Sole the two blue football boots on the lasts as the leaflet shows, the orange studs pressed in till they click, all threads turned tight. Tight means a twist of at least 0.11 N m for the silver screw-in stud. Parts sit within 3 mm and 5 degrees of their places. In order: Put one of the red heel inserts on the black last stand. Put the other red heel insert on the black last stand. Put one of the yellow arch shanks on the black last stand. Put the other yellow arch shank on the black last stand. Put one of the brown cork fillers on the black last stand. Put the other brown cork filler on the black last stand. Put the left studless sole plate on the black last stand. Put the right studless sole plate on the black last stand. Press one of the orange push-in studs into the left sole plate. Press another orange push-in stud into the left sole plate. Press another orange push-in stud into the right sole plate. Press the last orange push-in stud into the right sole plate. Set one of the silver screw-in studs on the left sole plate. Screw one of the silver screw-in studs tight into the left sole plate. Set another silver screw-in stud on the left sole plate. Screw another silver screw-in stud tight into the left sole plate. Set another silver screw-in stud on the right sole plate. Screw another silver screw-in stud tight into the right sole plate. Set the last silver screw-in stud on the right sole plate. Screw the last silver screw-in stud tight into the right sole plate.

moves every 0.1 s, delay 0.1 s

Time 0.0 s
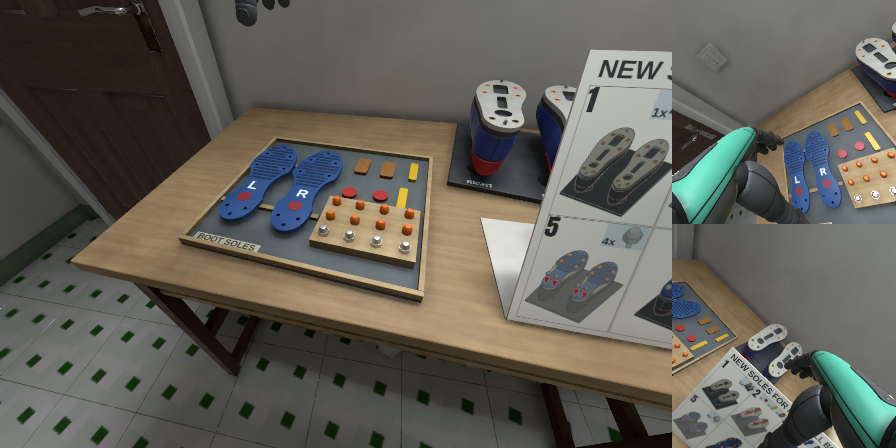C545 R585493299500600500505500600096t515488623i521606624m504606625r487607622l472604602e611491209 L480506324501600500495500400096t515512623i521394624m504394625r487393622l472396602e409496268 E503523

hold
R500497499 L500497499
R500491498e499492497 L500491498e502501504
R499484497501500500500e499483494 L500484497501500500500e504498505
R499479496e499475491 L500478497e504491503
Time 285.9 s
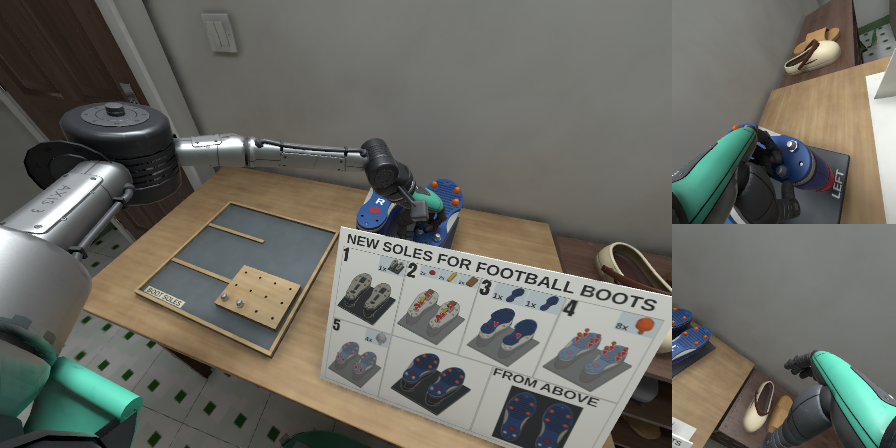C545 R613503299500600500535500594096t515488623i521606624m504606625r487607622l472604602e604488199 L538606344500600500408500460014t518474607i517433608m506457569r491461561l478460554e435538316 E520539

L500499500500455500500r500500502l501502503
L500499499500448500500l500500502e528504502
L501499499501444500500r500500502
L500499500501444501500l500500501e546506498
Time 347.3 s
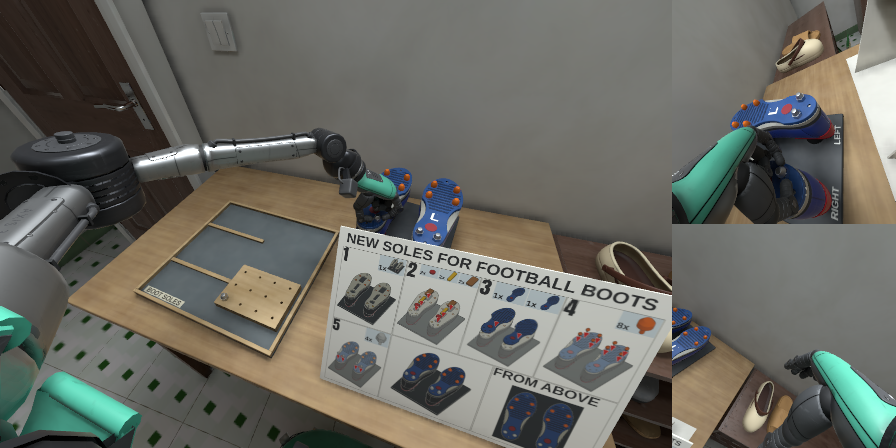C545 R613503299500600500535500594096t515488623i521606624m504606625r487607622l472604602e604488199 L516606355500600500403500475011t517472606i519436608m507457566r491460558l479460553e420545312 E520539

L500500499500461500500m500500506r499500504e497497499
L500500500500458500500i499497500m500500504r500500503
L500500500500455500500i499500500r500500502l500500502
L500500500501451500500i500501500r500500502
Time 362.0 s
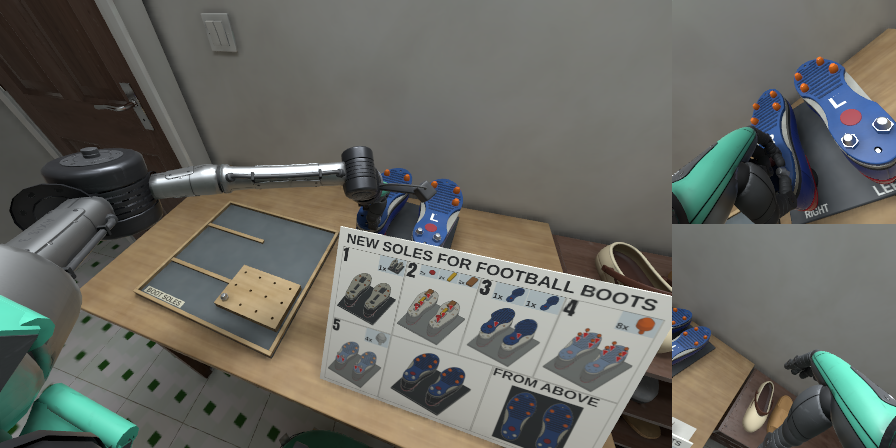C545 R613503299500600500535500594096t515488623i521606624m504606625r487607622l472604602e604488199 L516606355501600500466501406004t517467606i518439608m507456568r491460561l479461555e424550312 E520539

L499500500500514500500m500500497r500499497l500499498
L500501500500529500500
L500500500500531500500t501481489m500500497r500499498l500499498
L501500499500524500500e492494498
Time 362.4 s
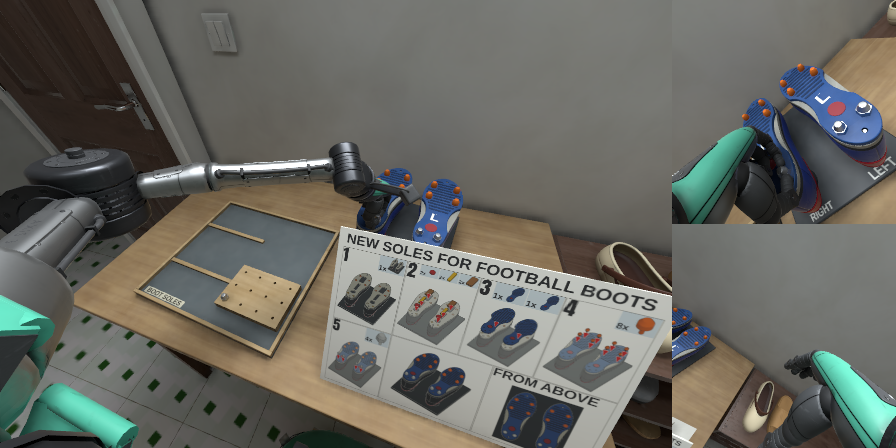C545 R613503299500600500535500594096t515488623i521606624m504606625r487607622l472604602e604488199 L516606355501600500442500419003t521466606i518440608m507456565r490459558l479459552e420549311 E520539

L501500499500515500500
L501500499500509499500t497484491i504520487m500499499r500499499l500499499
Lt497482489i505521485
Lt497484491i504520487
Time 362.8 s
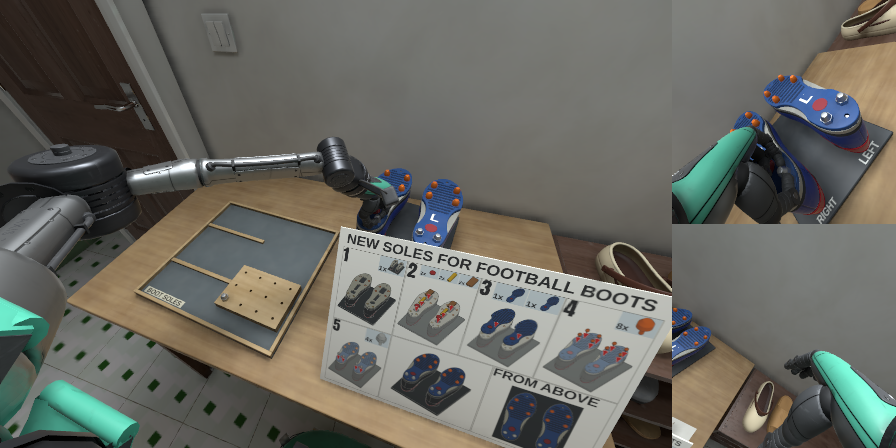C545 R613503299500600500535500594096t515488623i521606624m504606625r487607622l472604602e604488199 L516606355501600500427501432003t522466606i518440609m507455563r490458557l478458551e418548310 E520539

L501501499500501500500t497482489i505521485r499499499
hold
hold
Lt498484491i504519487
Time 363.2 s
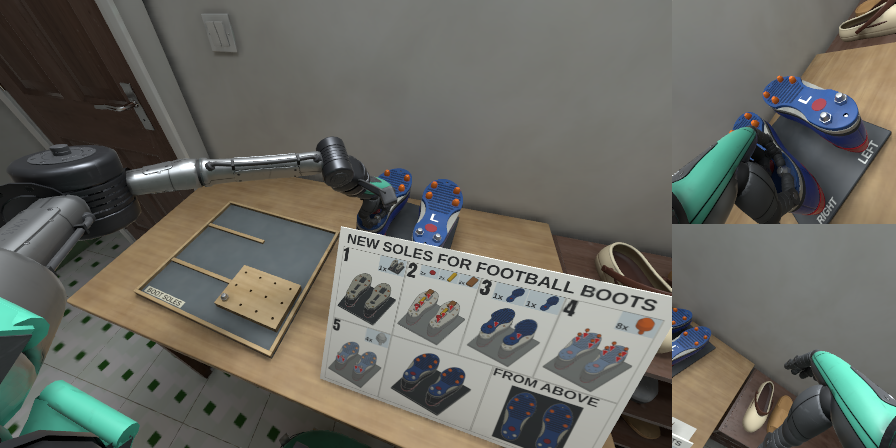C545 R613503299500600500535500594096t515488623i521606624m504606625r487607622l472604602e604489199 L516606355501600500426501432003t521466606i518440609m507455563r490457556l478458551e418548310 E520539

Lt499493497i502509496
Lt500501500i500500501
Li500499500
Lt500502501i499498500
Lt500503501i499497499
Lt500505501i499494500m500500501r500500501
L500500500t498507501i499492500m500501505r500501502l500501501
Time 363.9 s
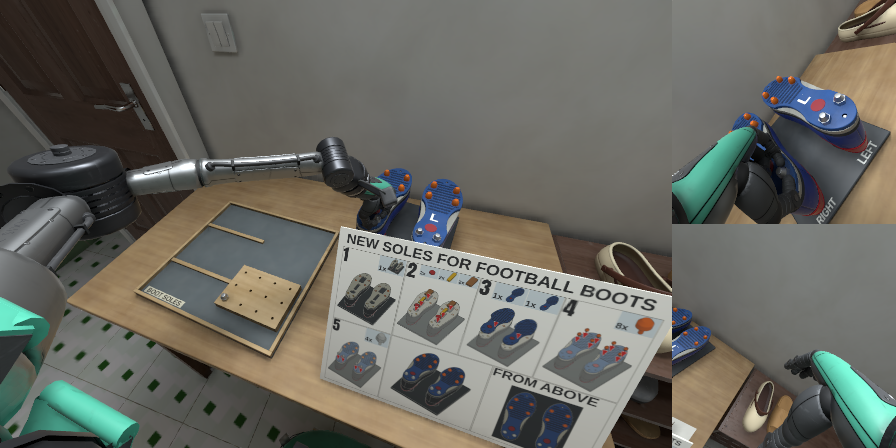C545 R613503299500600500535500594096t515488623i521606624m504606625r487607622l472604602e604489199 L516606355501600500426501433007t521469607i518438608m507455563r490457556l478458551e418548311 E520539

Lt496508501i499492500m500502507r500502506l501502505
Lt495507500m500502508r500501504l500502504
Lt496505499m499500506l501502506
L499493500t497501499m499499505r500501506l501501505
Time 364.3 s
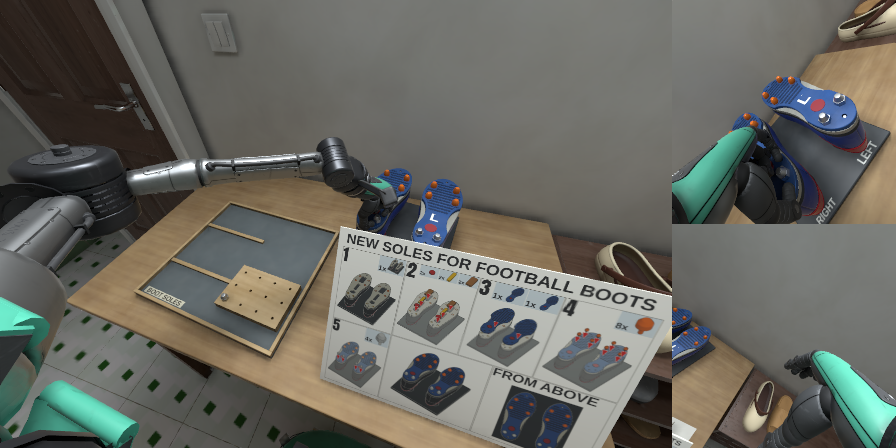C545 R613503299500600500535500594096t515488623i521606624m504606625r487607622l472604602e604488199 L516606355501600500426501433019t517477607i517430608m507457570r490459561l478460555e418548311 E520539

L498485500t500496499i501503499r500501505
L491481497t502489497i502509496m500500499r500500502l500499500
L481482493t501500500i500501500m500500501r500500501l500500501
L467488488500501500500t501500500i500501500
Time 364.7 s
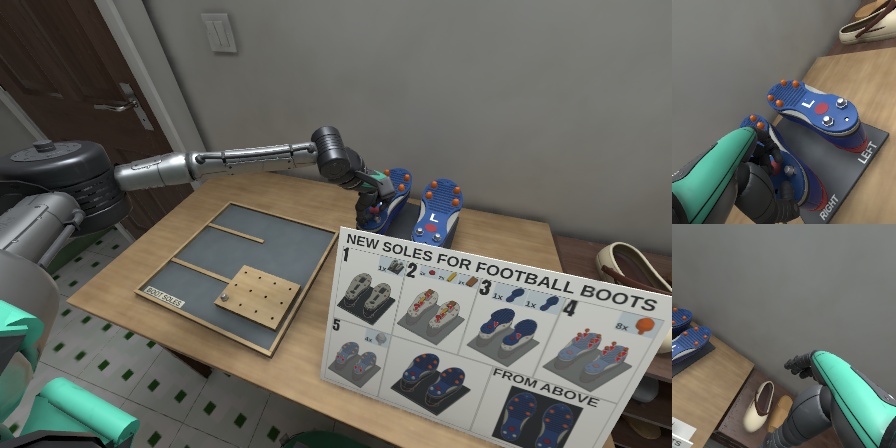C545 R613503299500600500535500594096t515488623i521606624m504606625r487607622l472604602e604488199 L514600354501600500426501433011t517472605i518435606m506456573r490460565l479461558e416546310 E520539

L456494484t500496499i500505499m500500499r500500499l501500499
L451501482499502500500t500500501i499499501m501500500r500500501l501500500
L450506482
L451511482i499496502m500500501l500500501
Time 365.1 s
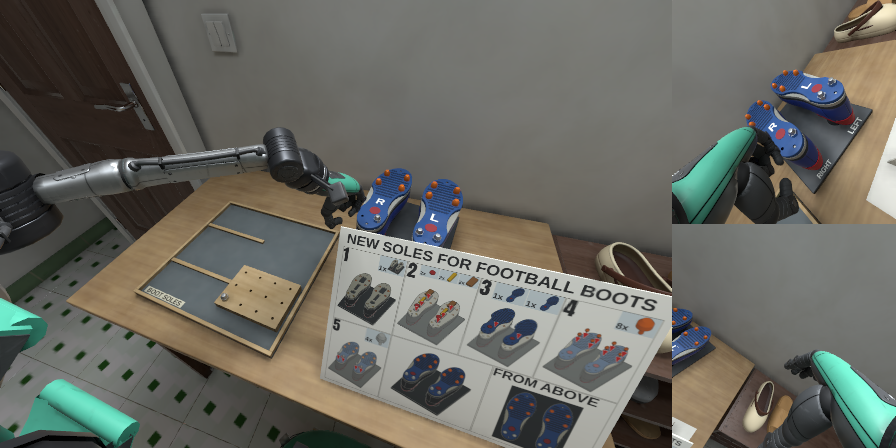C545 R613503299500600500535500594096t515488623i521606624m504606625r487607622l472604602e604488199 L495599348501600501425501434010t517471606i518435607m506457573r490460565l479461559e400544301 E520539

L452514482500501501500
L452516482500502501500
L452517482499502500500
L453517483499502500500
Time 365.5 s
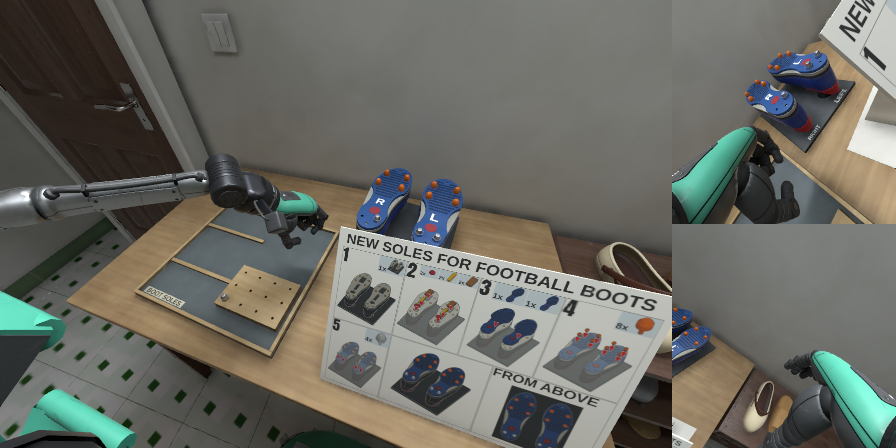C545 R613503299499600500535500594096t515488623i521606624m504606625r487607622l472604602e604489199 L474605340501600501424501436014t517474607i517432608m506456574r490460566l479461560e384541285 E520539

L453517483
L453518482
L452517483500501500500e486489461
L453517483500502500500e490490464
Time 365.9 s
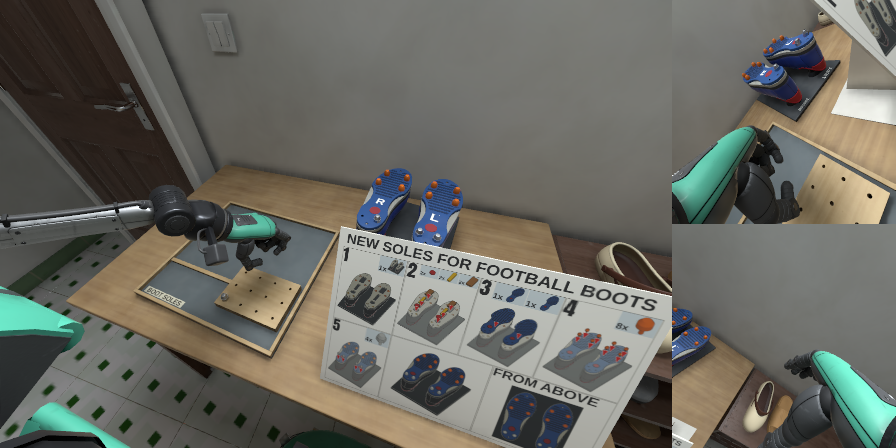C545 R613503299500600500535500594096t515488623i521606624m504606625r487607622l472604602e604488199 L454613333501600501423501437014t517474607i517432608m506456574r490460566l479461560e375536268 E520539

L453517483e493489467
L455519484499501501500e495491472
L459521485499502501500
L472522490
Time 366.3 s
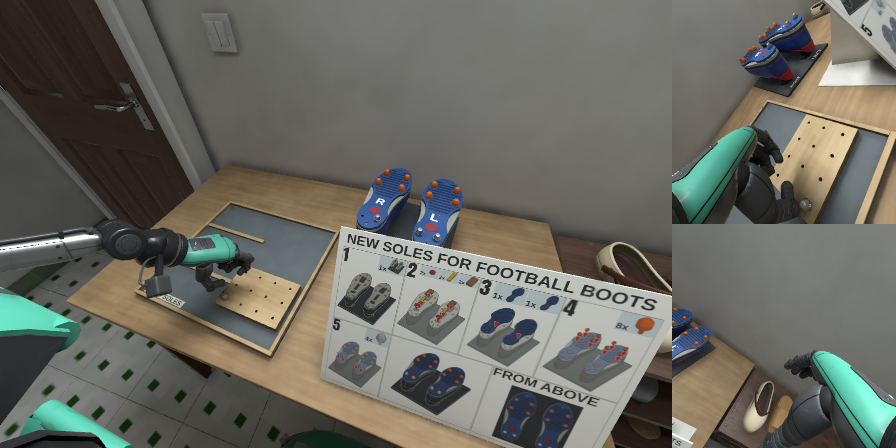C545 R613503299500600500535500594096t515488623i521606624m504606625r487607622l472604602e604488199 L434620326500600501421501438014t517474607i517432608m506456574r490460566l479461560e372531254 E520539

L486521496
L496514499
hold
hold
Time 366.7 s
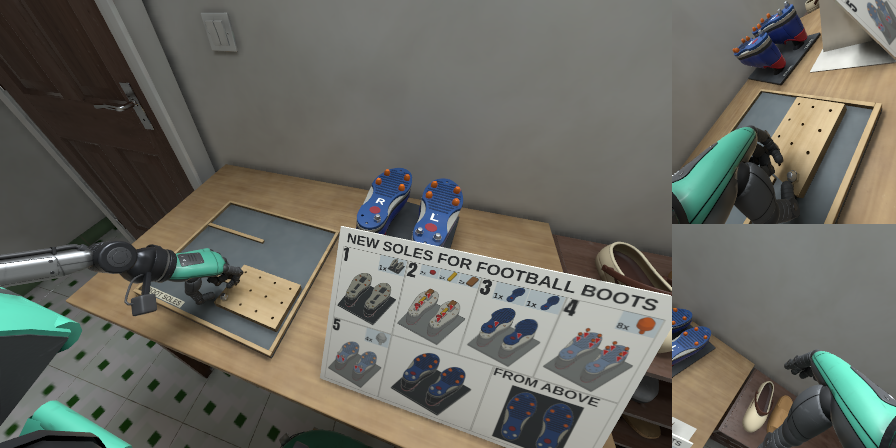C545 R613503299500600500535500594096t515488623i521606624m504606625r487607622l472604602e604488199 L428628324500600500421500439014t517474607i517432608m506456574r490460566l479461560e372531252 E520539

hold
L500509500
L499517500
L499517500
L499511500
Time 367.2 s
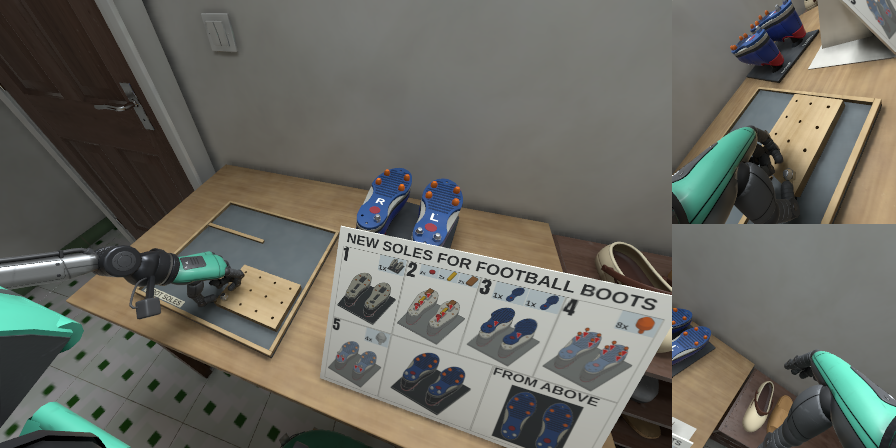C545 R613503299500600500535500594096t515488623i521606624m504606625r487607622l472604602e604488199 L428631324500600500421500439014t517474607i517432608m506456574r490460566l479461560e372532255 E520539

L501505499
L500501500
hold
Lt500497500i500503500
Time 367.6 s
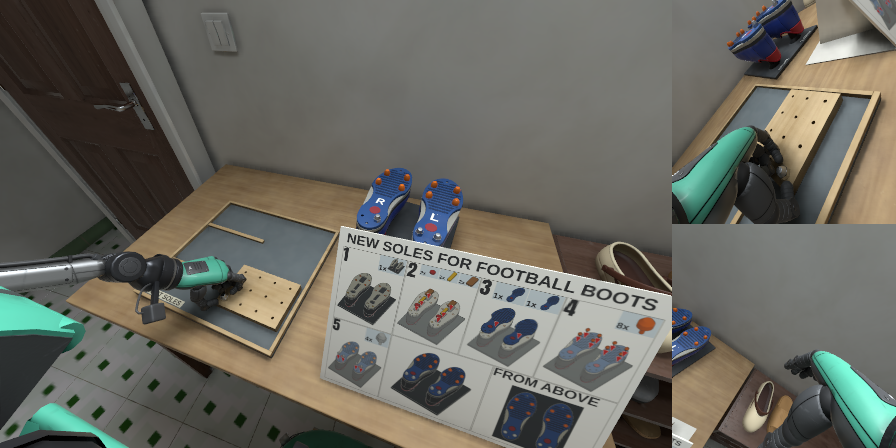C545 R613503299500600500535500594096t515488623i521606624m504606625r487607622l472604602e604488199 L428634324500600500421500439014t517474607i517433608m506456574r490460566l479461560e372533256 E520539

Lt501495500i501505500
hold
Li500505501
Li500505501
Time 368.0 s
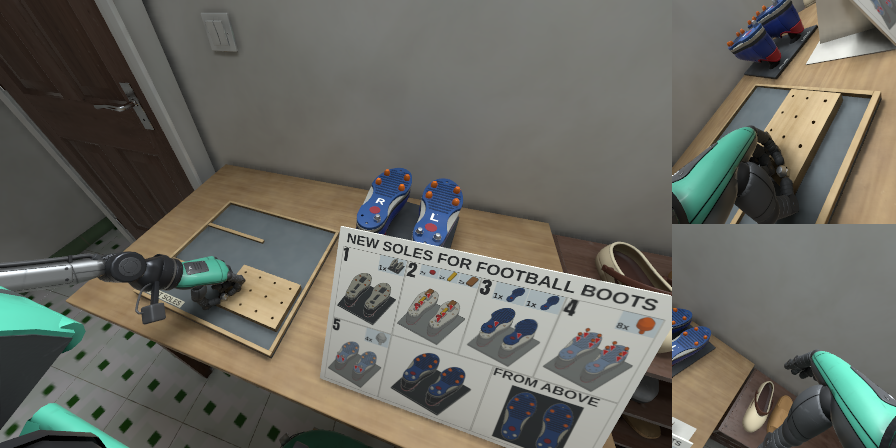C545 R613503299500600500535500594096t515488623i521606624m504606625r487607622l472604602e604488199 L428634324500600500421500439008t518469607i518437607m506457574r490460566l479461560e372533256 E520539

Lt500499499
Lt500498500i501505500
Lt500500499i501502499
Lt500497498i501504497m500500499r500500498l500500498
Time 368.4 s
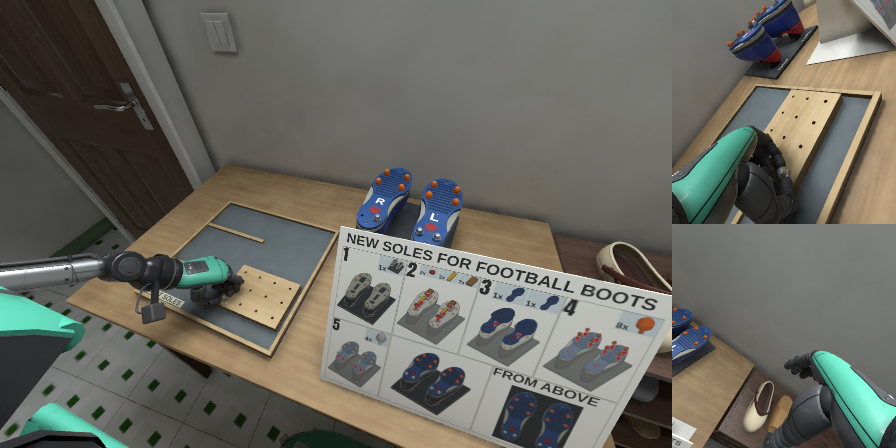C545 R613503299500600500535500594096t515488623i521606624m504606625r487607622l472604602e604488199 L428634324500600500421500439005t518468607i518441608m506457574r490460566l479461560e372533256 E520539

Lt501494496i501506496m500500497r500500497l501500497
L500500499t501493497i501507496
L500495499t500493498i501508497m500500497r500500497l501499497
L500491499m500500497r500500497
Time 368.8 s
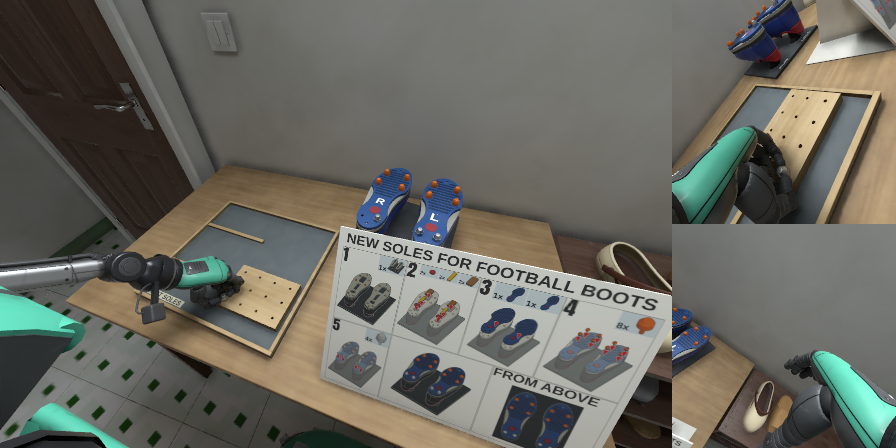C545 R613503299500600500535500594096t515488623i521606624m504606625r487607622l472604602e604488199 L428634324500600500421500439004t518467606i518440608m506457571r490460563l479461557e372533256 E520539

L500488500t500494497m500500497l500500498
L500486500m500500497r500500497l500500498
L501481500
L503477501500499500500i502509495m500500497r500499497l500499498
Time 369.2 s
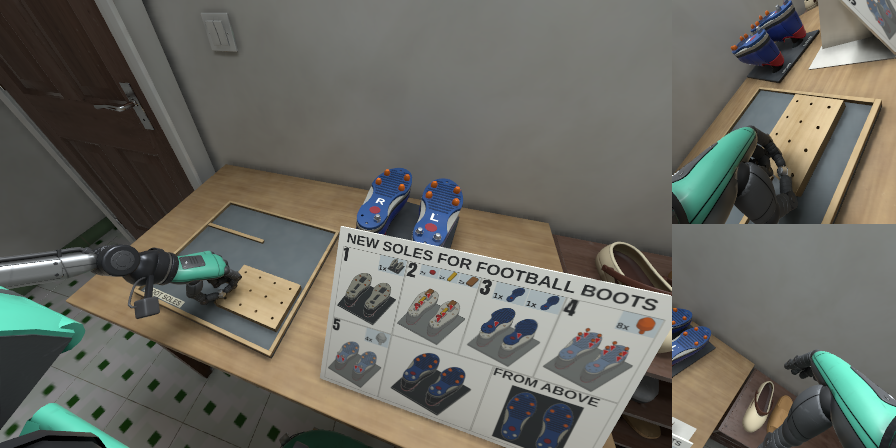C545 R613503299500600500535500594096t515488623i521606624m504606625r487607622l472604602e604488199 L428629324500600500421500439004t518467606i518441608m506456567r490460560l479460554e372532253 E520539

L508480504500497500500
L513485506500493500500
L523487509500488500500m500499498r500499498l500499498
L531486513500484500500
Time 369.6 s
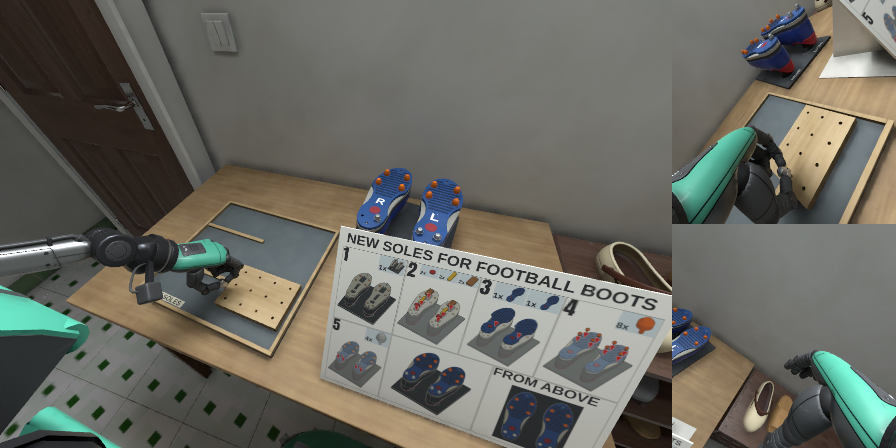C545 R613503299500600500535500594096t515488623i521606624m504606625r487607622l472604602e604488199 L432621325500600500425500433003t518467606i519441608m506456565r490459558l478459553e372529251 E520539

L535484515500483500500
L535483516500482500500m500499499r500498499
L535483516500481500500
L535483516500481500500
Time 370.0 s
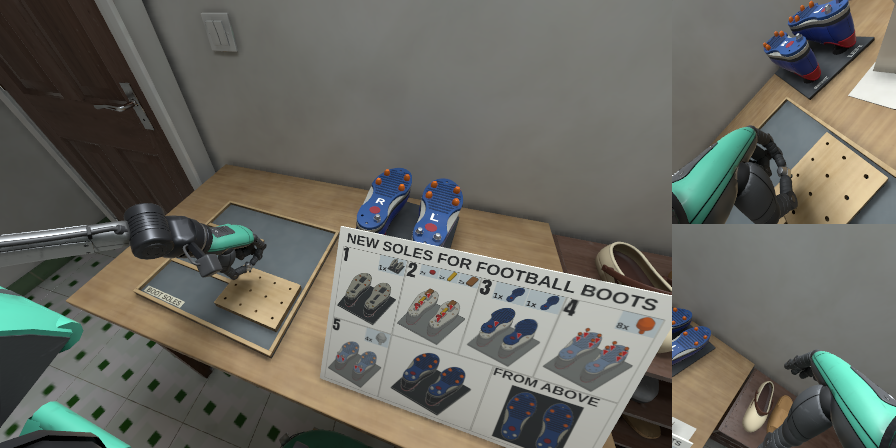C545 R613503299500600500535500594096t515488623i521606624m504606625r487607622l472604602e604488199 L447614332500600500444500417004t518467606i519441608m506455563r490458556l478458551e373533260 E520539

L535483516501482500500
L535483516501482499500
L535484516500482500500
L535484516500482500500e528508545
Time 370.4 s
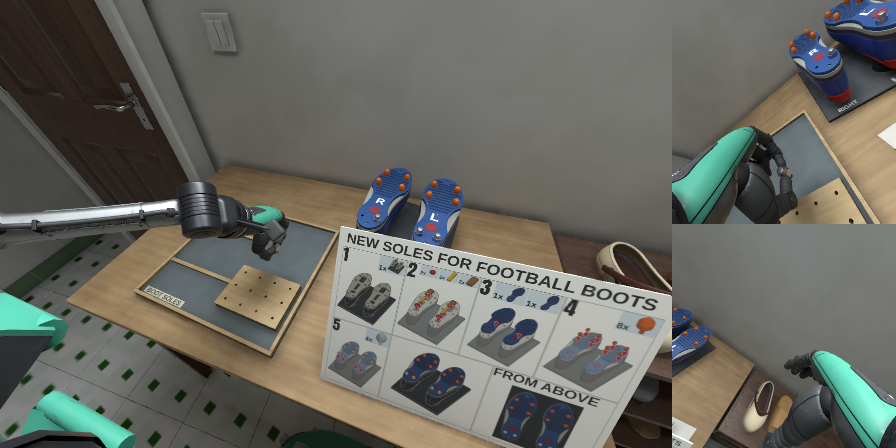C545 R613503299500600500535500594096t515488623i521606624m504606625r487607622l472604602e604488199 L462607339501600500469500405004t518467606i519441608m506455563r490457556l478458551e378538275 E520539

L535484515500482500500
L535484516501482500500
L535484515500482500500
L535484515500482500500
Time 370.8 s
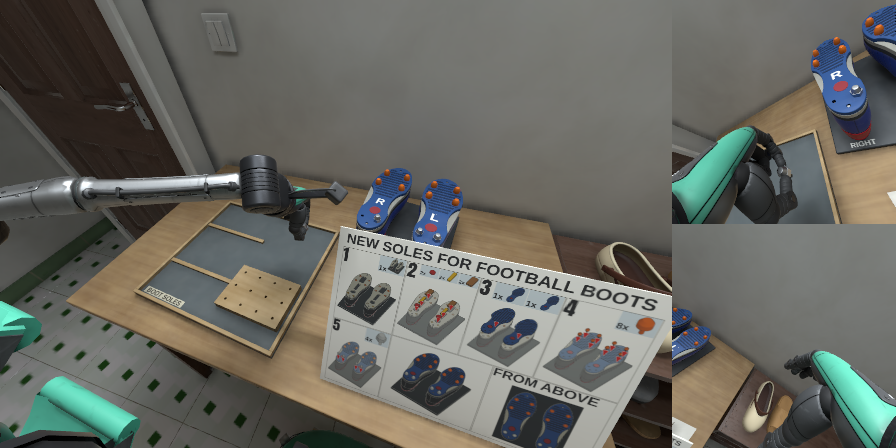C545 R613503299500600500535500594096t515488623i521606624m504606625r487607622l472604602e604488199 L477600345501600500495500400004t518467606i519441608m506455563r490457556l478458551e392542294 E520539

L535483516500482500500
L535485515500483501500e547499529
L534488514500483501500e548497525
L532493514501483500500e546499519
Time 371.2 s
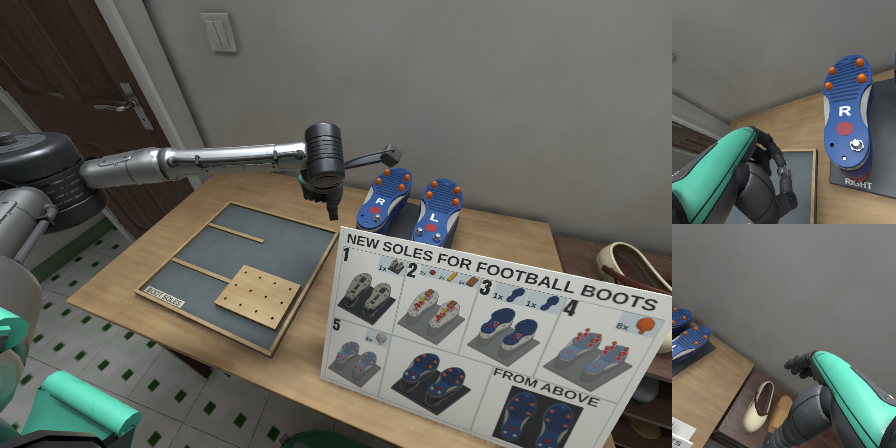C545 R613503299500600500535500594096t515488623i521606624m504606625r487607622l472604602e604488199 L493593352501600500522500402004t518467606i519441608m506455563r490457556l478458551e411542308 E520539

L531504514501483500500e547503515
L529514513500485500500e544509510
L522520509500489500500e532511505
L513518506501494500500
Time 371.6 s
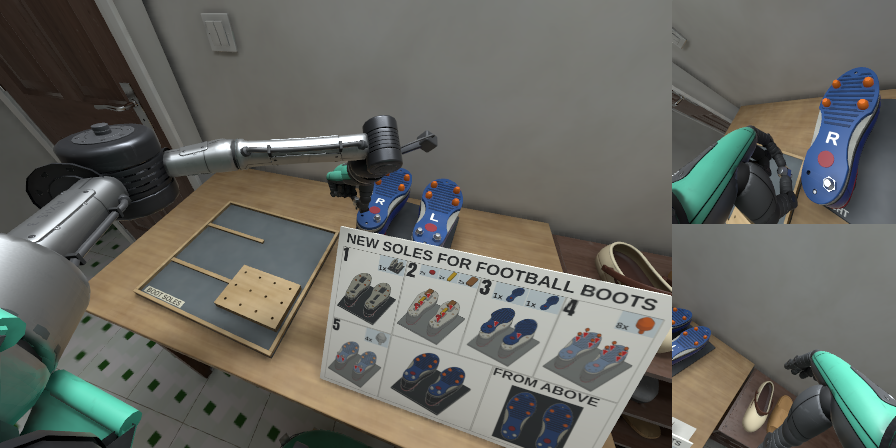C545 R613503299500600500535500594096t515488623i521606624m504606625r487607622l472604602e604488199 L505596358501600500544499410004t518467606i519441608m506455563r490457556l478458551e431544315 E520539

L506511503
hold
hold
hold
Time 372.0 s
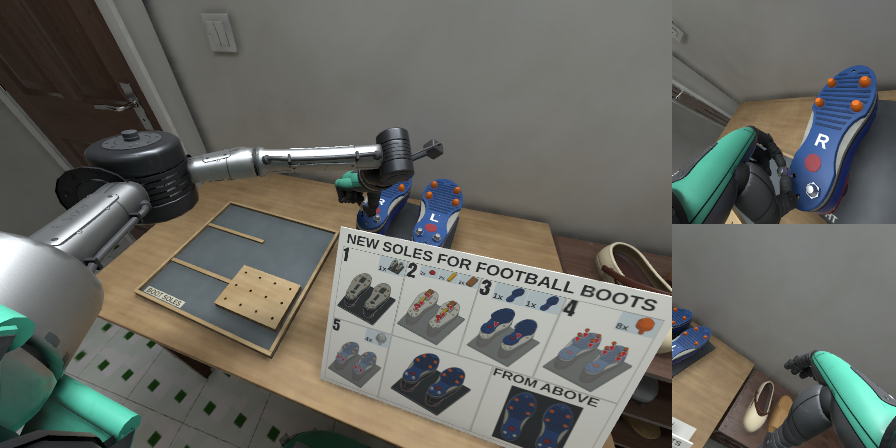C545 R613503299500600500535500594096t515488623i521606624m504606625r487607622l472604602e604488199 L508600359501600500547500412004t518467606i519441608m506455563r490457556l478458551e437546315 E520539

Lt501494498
hold
L499500500
L499500501
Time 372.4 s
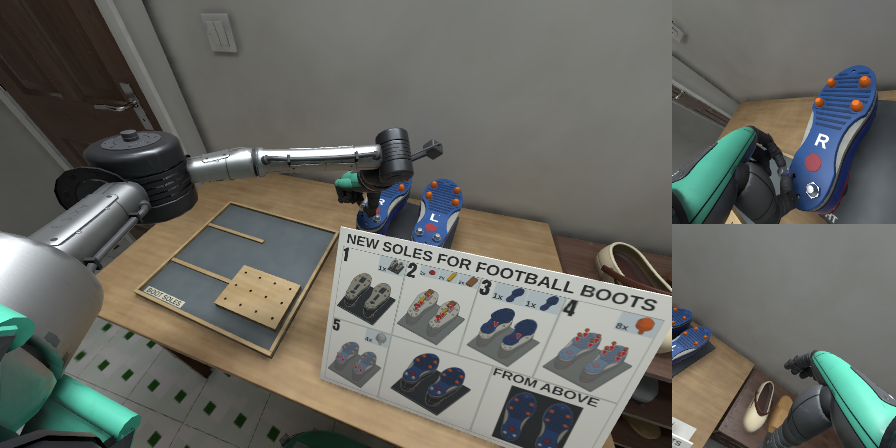C545 R613503299500600500535500594096t515488623i521606624m504606625r487607622l472604602e604488199 L508601359501600501547500412004t519467607i519441608m506455563r490457556l478458551e436546315 E520539

hold
L500499500
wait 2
L500503500
L499505500
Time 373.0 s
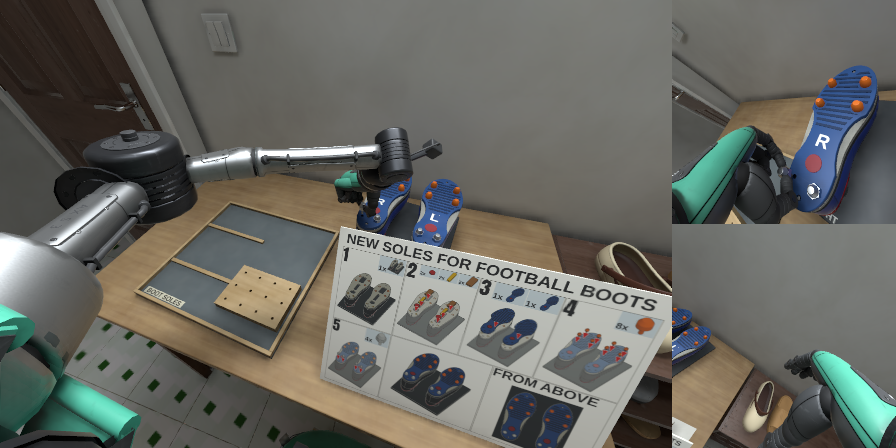C545 R613503299500600500535500594096t515488623i521606624m504606625r487607622l472604602e604489199 L508600359501600501547500412004t519467607i519441608m506455563r490457556l478458551e436546315 E520539

L499506500
L500505500
hold
hold
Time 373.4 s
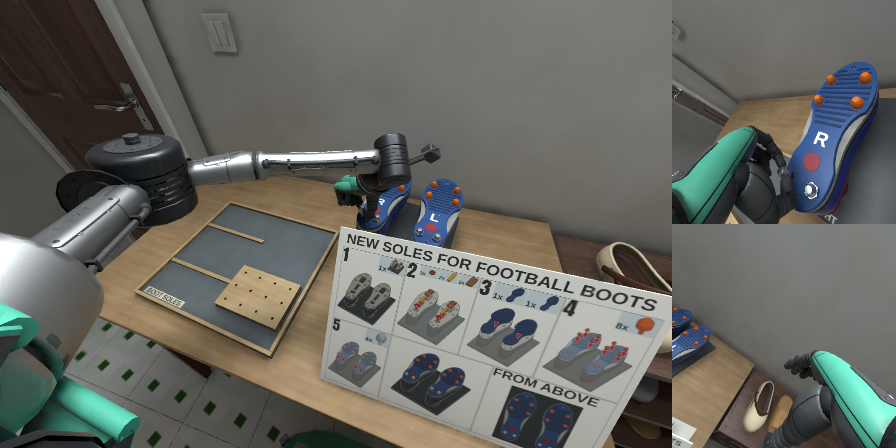C545 R613503299500600500535500594096t515488623i521606624m504606625r487607622l472604602e604488199 L508603359501600500547500412004t519467607i519441608m506455563r490457556l478458551e436547315 E520539

hold
L500502500
L500505500
L500506499
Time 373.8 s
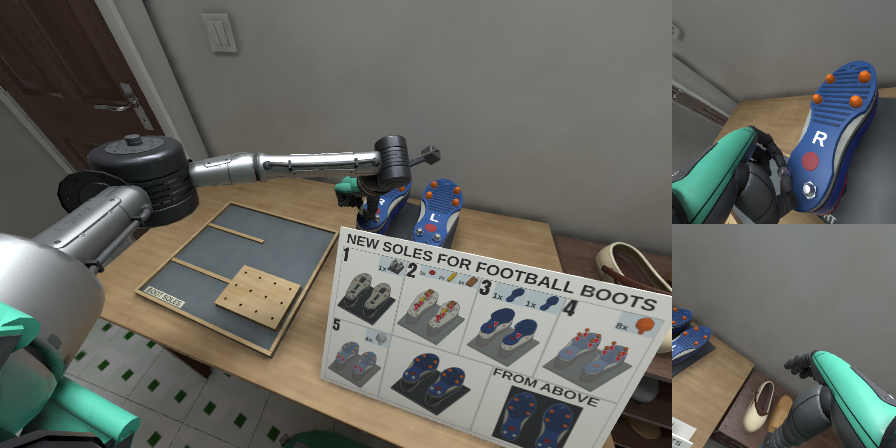C545 R613503299500600500535500594096t515488623i521606624m504606625r487607622l472604602e604488199 L508604359501600501547500412004t519467607i519441608m506455563r490457556l478458551e436548315 E520539

L500505499
L500503500
hold
hold
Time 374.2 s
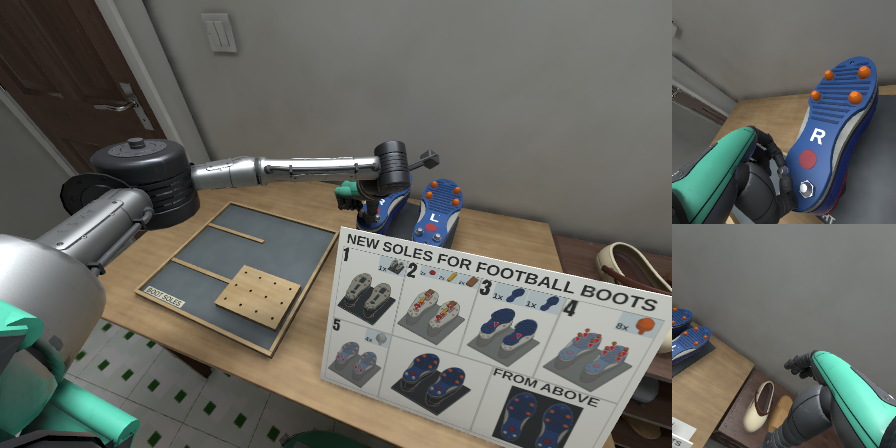C545 R613503299500600500535500594096t515488623i521606624m504606625r487607622l472604602e604488199 L508606359501600501547500412005t519467607i519441608m506455563r490457556l478458551e437549315 E520539

L501501500500522500500t501493497i502510494
L501501500500545500500t501491496i502511493e461491495
L500501500500555500500
L501501500500556500500
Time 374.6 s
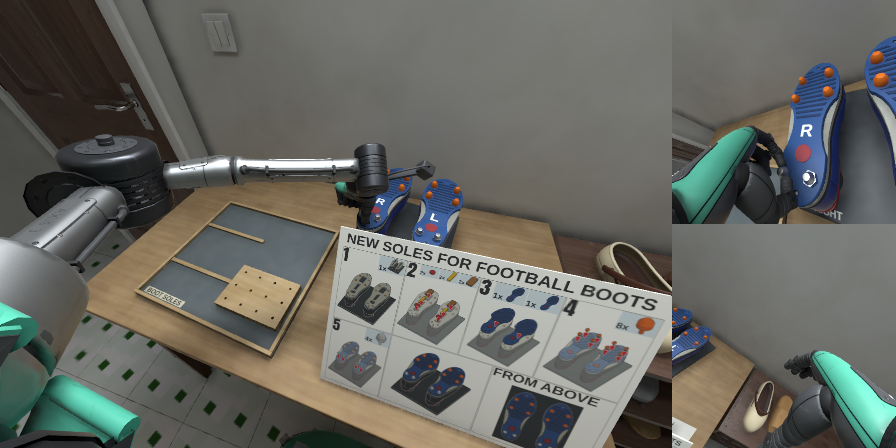C545 R613503299500600500535500594096t515488623i521606624m504606625r487607622l472604602e604488199 L508605360500600501507501400004t519467607i519441608m506455563r490457556l478458551e429547314 E520539

L501500499500555500500e465493488
L501501498500553500500e475489491
L501501498500548500500
L500500498500543499500
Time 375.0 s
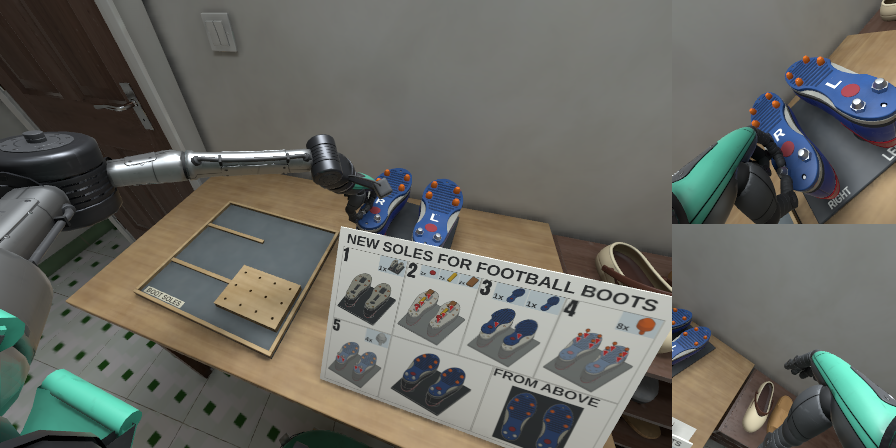C545 R613503299500600500535500594096t515488623i521606624m504606625r487607622l472604602e604488199 L508606360499600500434500425004t519467607i519441608m506455563r490457556l478458551e415543310 E520539

L500500499500541499500
L500500499500540500500
L500500499500540500500
L500500499500535499500e516518504
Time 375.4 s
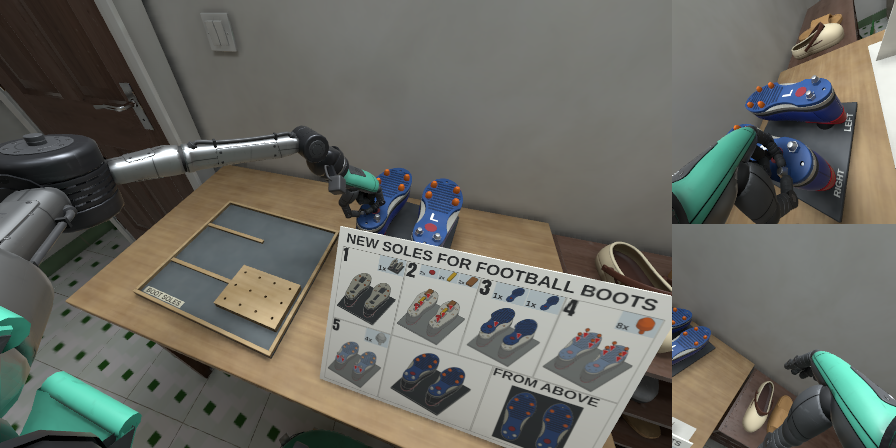C545 R613503299500600500535500594096t515488623i521606624m504606625r487607622l472604602e604488199 L508605360499600501403500475004t519467607i519441608m506455563r490457556l478458551e414544310 E520539

L500500498499524499500
L500500498499513499500t500494498i501507496
L499500498500505500500t500499500i500501500
Lt500501500i500499500
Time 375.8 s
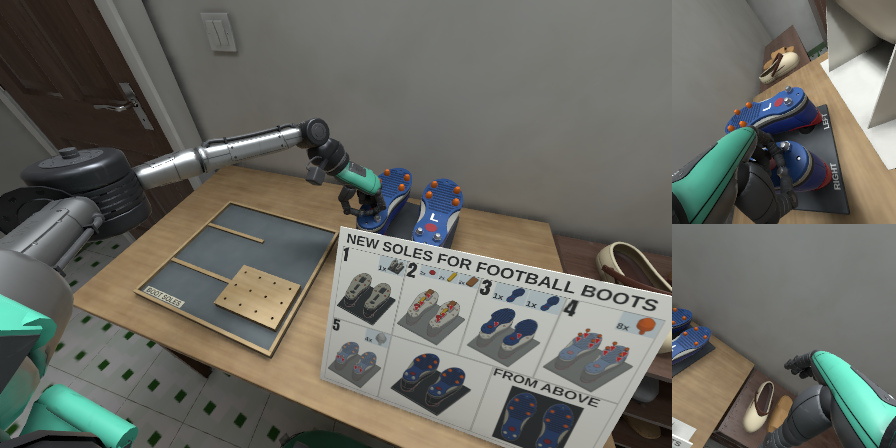C545 R613503299500600500535500594096t515488623i521606624m504606625r487607622l472604602e604488198 L509605360501600500400501506004t519467607i519441608m506455563r490457556l478458551e420549311 E520539

L499500499t501502500i500498500
L499500499500494500500t501503501
L499500500500478500500t500504501i500498499
L499499500500464500500t499506500i499493500m500501503r500502502l500501502
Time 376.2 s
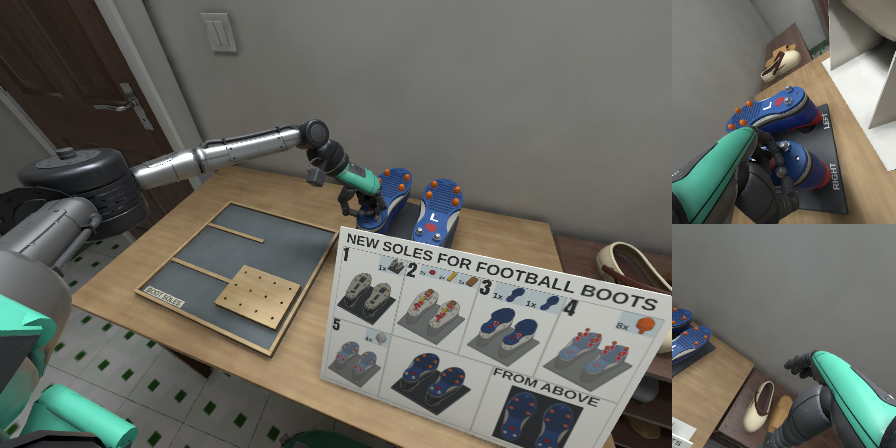C545 R613503299500600500535500594096t515488623i521606624m504606625r487607622l472604602e604488199 L508606360500600500400500499008t519470607i519439608m506455563r490457556l478458551e419549311 E520539

L499499500500459500500t499504499i499493499m500502507r500501504l500501503
L500499499500459500500t499502499i499495500m500502507r500503505l501503504e490496496
L500499499500458500500i499499500m500501507r500501506l501501505
L500500499500456500500m500500505
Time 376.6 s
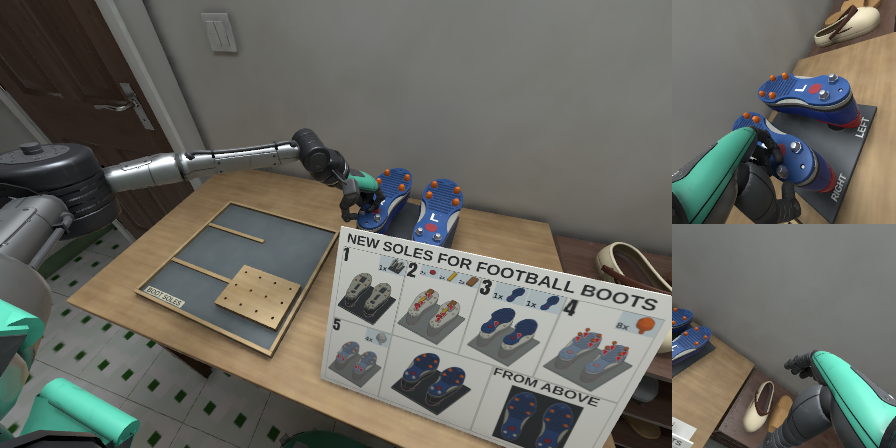C545 R613503299500600500535500594096t515488623i521606624m504606625r487607622l472604602e604488199 L508606360500600500418500443015t518474606i518432608m506457570r490459560l478461554e413546309 E520539

L500500500501453500500t499500500r500500504l500500503
L501500500501449500500
L500499500500446500500r500500502l500500502e532507511
L500500499500445501500m500500501
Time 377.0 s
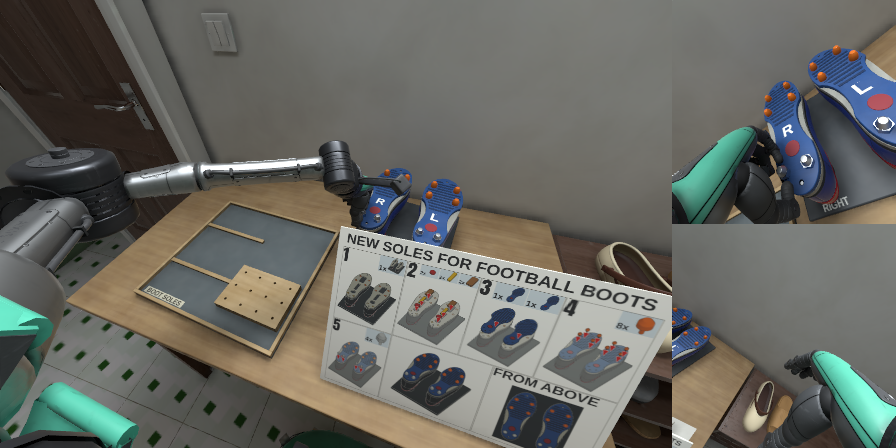C545 R613503299500600500535500594096t515488623i521606624m504606625r487607622l472604602e604488199 L508606359501600500475501403015t517474606i517432608m506457574r490460565l478461558e417548310 E520539

L500500499500445501500t500499500i500501500e548507511
L500500499500457501500t501495500i501505500
L500499499500475502500
L500500499499489502500t500496500i500505500
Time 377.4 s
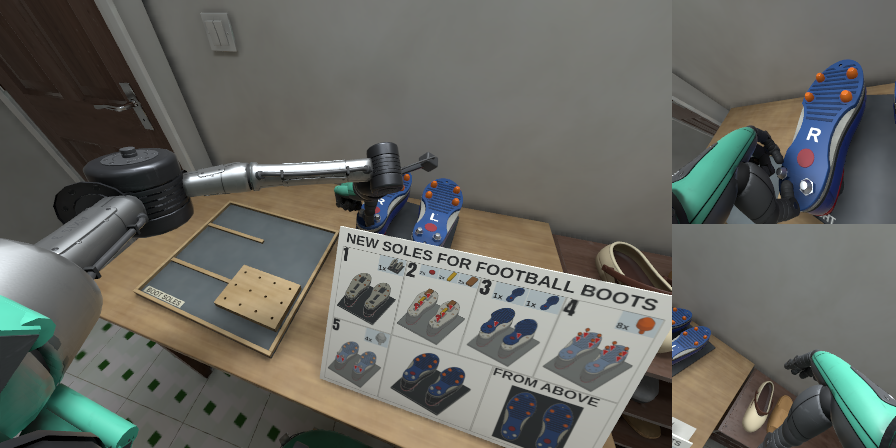C545 R613503299500600500535500594096t515488623i521606624m504606625r487607622l472604602e604488199 L508606359502600501542500409011t518472607i518435608m506457574r490460566l478461559e433551314 E520539

L500500499499497501500i500505500
Lt500499500i501505500
L500500499500501500500t500498500i501505500
L500500500500516500500t500497500i500501500
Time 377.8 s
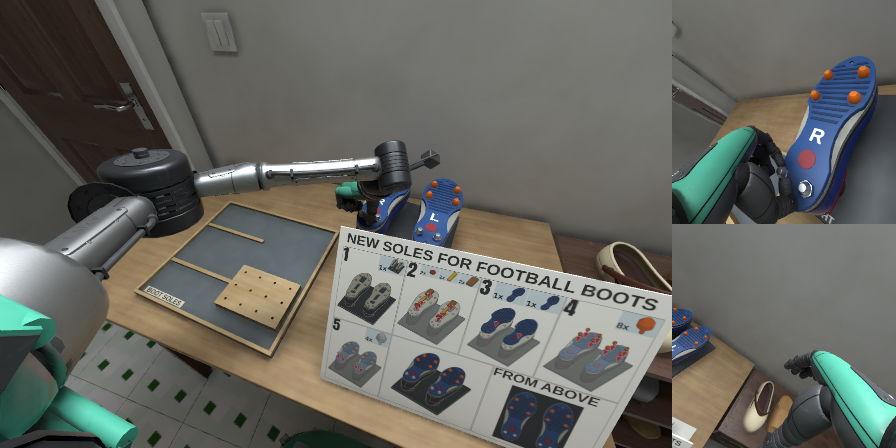C545 R613503299500600500535500594096t515488623i521606624m504606625r487607622l472604602e604488199 L508606359501600500547500412005t518469607i518440608m506457574r490460566l478461559e437552314 E520539

L500500500500538500500t500498500i500501499
L500500500500551500500t501497498i501506497m500500499r500500499l500500499e456490492
L499500500500555500500t501493496i502510495m500500497r500500497l501500497
L500499500500556500500t501491495i502512494
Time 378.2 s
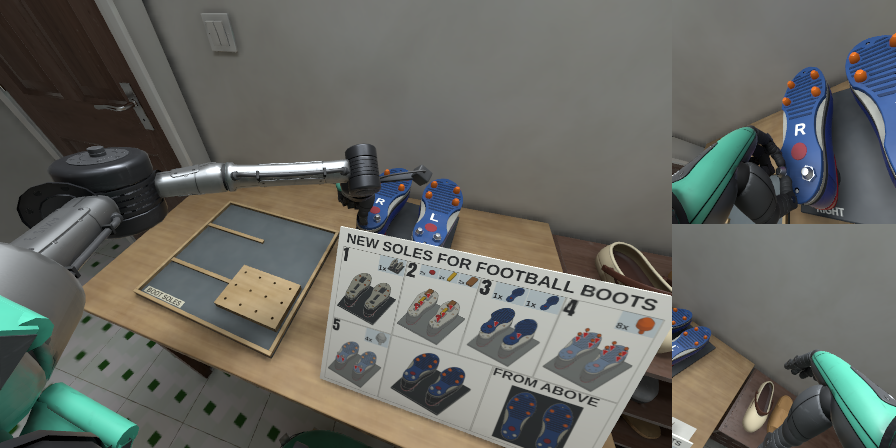C545 R613503299500600500535500594096t515488623i521606624m504606625r487607622l472604602e604489199 L508606360500600500493500400004t518467606i518440608m506457574r490460565l478461559e425550313 E520539

L500500499499556499500m500500497r500500497e471490490
L500500499499552499500t500490495i502512494m500500497r500500497l500500498
L500499499500545499500m500500497l500500498
L500499500500542499500m500500497r500500497l500499498
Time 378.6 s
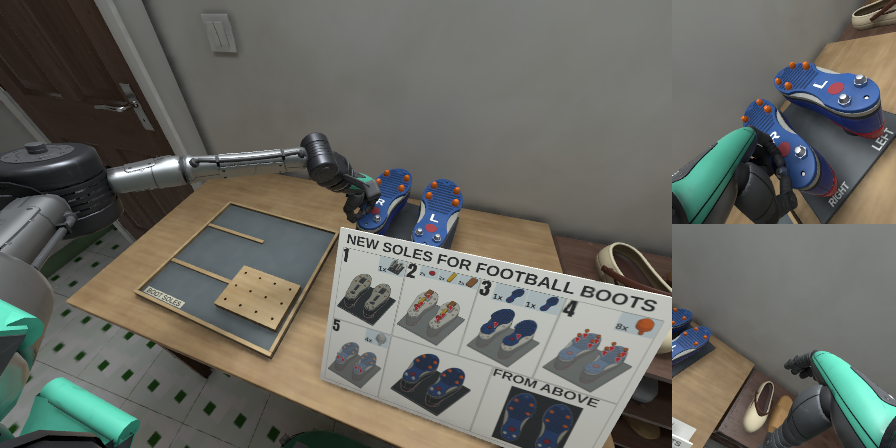C545 R613503299500600500535500594096t515488623i521606624m504606625r487607622l472604602e604489199 L508606360499600500424499435003t518467606i518441608m506457570r491460561l479461556e414546309 E520539

L500499500500541499500m500500497r500500497l501499498e506502503
L500499500500541499500
L500499500500536499500m500500497r499499498l500499498
L500499500500525499500
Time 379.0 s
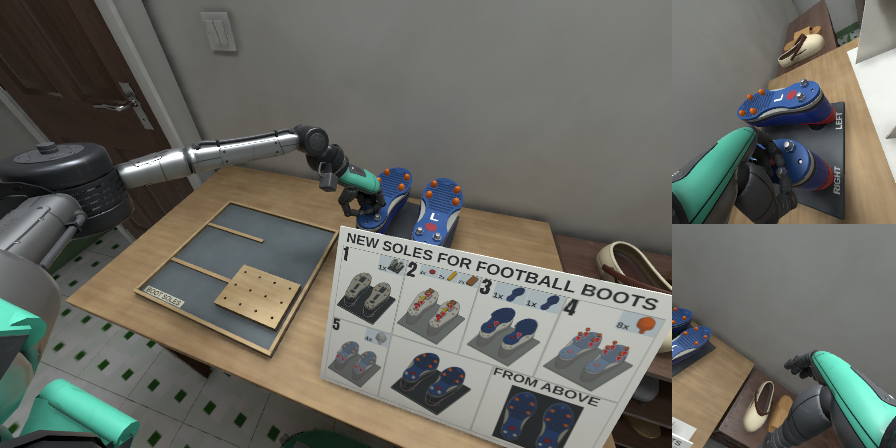C545 R613503299500600500535500594096t515488623i521606624m504606625r487607622l472604602e604488199 L508605360500600501401500488003t518467606i519441609m506457567r491460558l479460553e416547310 E520539

L500499500500514499500t500494497i501508496r500500499l500500499
Lt500499499i500501499m500500501r501501501l501501501
L499499500t500501500i500499500m500500502
Lt500502500i500498500r500500501
